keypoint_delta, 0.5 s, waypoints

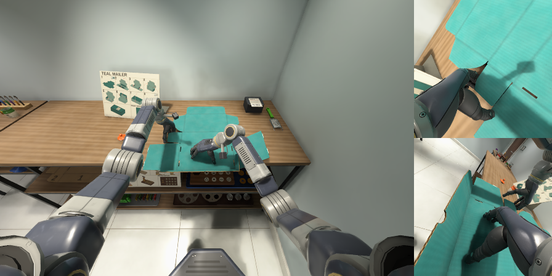R -19 578 429, -9 100 1, -97 -9 21, 96, tips 21 -13 123, 21 104 125, 4 105 125, -13 105 122, -28 103 103. L -220 565 571, -10 94 -33, -28 -34 -90, 72, tips 15 -3 125, 21 -91 125, 4 -90 125, -12 -91 122, -28 -93 108. Base. Head 0 45. Camera 596, 0 70 71, 100 0 0

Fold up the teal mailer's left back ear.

R503519535514490503528511489t489505501i500501500m499499500r500500500l500499500 L500499499502503507499498495t500497500i501499501m500505500r500505500l500504501 B500500500
